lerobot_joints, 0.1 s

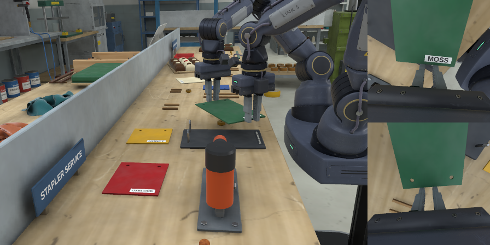R joints -9 41 35 92 -40 74 -62, 436 -8 82, 0 -2 -100, 86 50 -1, 16. L joints -8 5 7 124 -24 61 -30, 322 189 81, -1 2 -100, -86 -51 0, 16. Torso joints 443. Base. Camera 419 1091 388, 10 -94 -34, -100 -10 -2
{"right_j1.pos": -8.8, "right_j2.pos": 40.5, "right_j3.pos": 35.4, "right_j4.pos": 91.9, "right_j5.pos": -40.2, "right_j6.pos": 73.9, "right_j7.pos": -61.7, "right_grip.pos": 14, "left_j1.pos": -8.4, "left_j2.pos": 4.5, "left_j3.pos": 7.3, "left_j4.pos": 123.5, "left_j5.pos": -24.3, "left_j6.pos": 60.7, "left_j7.pos": -29.9, "left_grip.pos": 15, "t1.pos": 443.1, "forward.pos": 0.0, "left.pos": 0.0, "turn_left.pos": 0.0}

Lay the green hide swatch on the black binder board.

{"right_j1.pos": -11.5, "right_j2.pos": 46.8, "right_j3.pos": 37.6, "right_j4.pos": 84.2, "right_j5.pos": -42.6, "right_j6.pos": 76.9, "right_j7.pos": -74.6, "right_grip.pos": 14, "left_j1.pos": -9.8, "left_j2.pos": 1.7, "left_j3.pos": 7.6, "left_j4.pos": 126.5, "left_j5.pos": -22.7, "left_j6.pos": 60.2, "left_j7.pos": -14.6, "left_grip.pos": 15, "t1.pos": 443.2, "forward.pos": 0.0, "left.pos": 0.0, "turn_left.pos": 0.0}
